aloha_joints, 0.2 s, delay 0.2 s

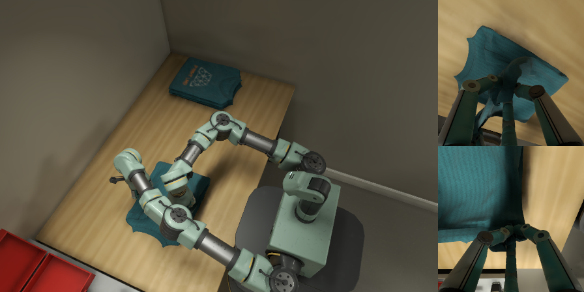R joints 103 6 -90 89 -114 113 78, 462 46 132, -1 -1 -100, -86 52 0, 4, tips 0 -3 147, 8 8 147, -13 8 141. L joints 104 -2 -106 33 -105 113 -34, 646 42 133, 0 0 -100, 85 -52 0, 1, tips 0 0 145, 15 -7 141, -2 -9 146. Torso joints 266. Base. Camera 133 421 1297, 22 -50 -84, -93 -36 -3
[1.812, -0.041, -1.856, 0.579, -1.841, 1.971, -0.599, 0.01, 0.000, 0.000, 0.145, 0.015, -0.007, 0.141, -0.002, -0.009, 0.146, 1.803, 0.109, -1.565, 1.562, -1.984, 1.967, 1.356, 0.03, 0.000, -0.003, 0.147, 0.008, 0.008, 0.147, -0.013, 0.008, 0.141, 0.266, 0.000, 0.000, 0.000]

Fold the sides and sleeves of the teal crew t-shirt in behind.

[1.812, -0.051, -1.858, 0.569, -1.841, 1.973, -0.598, 0.20, 0.000, -0.025, 0.125, -0.007, 0.004, 0.126, 0.029, 0.017, 0.114, 1.804, 0.118, -1.566, 1.569, -1.982, 1.968, 1.354, 0.20, 0.000, 0.026, 0.124, -0.027, -0.015, 0.114, 0.007, -0.004, 0.126, 0.266, 0.000, 0.003, 0.000]
